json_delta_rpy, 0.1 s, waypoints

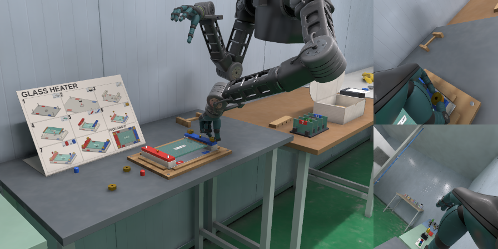R 419 41 449, 46 54 -70, 44 54 71, 96, tips 15 -12 123, 21 106 124, 4 106 125, -13 107 122. L 349 170 53, -1 0 -100, -9 100 0, 15, tips 24 -26 107, 18 -66 108, 6 -45 63, -10 -43 56. Base. Camera 746 1420 546, -22 -92 -31, -97 24 0

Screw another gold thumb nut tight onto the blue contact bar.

{"right": {"position": {"x": 0.3, "y": -0.1, "z": 1.0}, "rotation": {"roll": -0.1, "pitch": -0.2, "yaw": -0.4}}, "left": {"position": {"x": 0.0, "y": 0.0, "z": 23.0}, "rotation": {"roll": 0.0, "pitch": 0.1, "yaw": -0.1}, "grip": 0.22, "thumb": {"thumb_x": -6.0, "thumb_y": 4.0, "thumb_z": -1.0}, "index": {"index_x": -1.1, "index_y": -5.6, "index_z": 0.1}, "middle": {"middle_x": 0.0, "middle_y": 1.0, "middle_z": 6.0}, "ring": {"ring_x": 0.0, "ring_y": 2.0, "ring_z": 6.0}}, "base": {"forward": 0.4, "left": 0.2, "turn_left": 0.0}}
